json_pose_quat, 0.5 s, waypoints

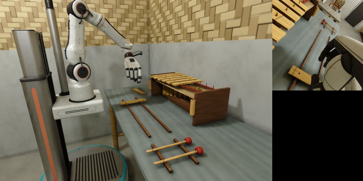R 446 33 158, 1 0 -100, 1 -100 0, 29, tips 23 31 155, 23 102 157, 9 62 105, -14 57 94, -30 56 84. Base. Camera 111 -1031 434, 28 91 -29, 95 -31 -4
{"arm": {"position": [0.446, 0.033, 0.158], "rotation": [0.000, 1.000, 0.005, 0.005], "gripper": 0.029, "thumb": [0.023, 0.031, 0.155], "index": [0.023, 0.102, 0.157], "middle": [0.009, 0.062, 0.105], "ring": [-0.014, 0.057, 0.094], "little": [-0.030, 0.056, 0.084]}, "base": [0.000, 0.000, 0.000]}

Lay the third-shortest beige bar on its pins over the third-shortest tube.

{"arm": {"position": [0.406, 0.026, 0.043], "rotation": [0.001, 1.000, 0.004, 0.000], "ring": [-0.014, 0.058, 0.093], "little": [-0.030, 0.056, 0.085]}}
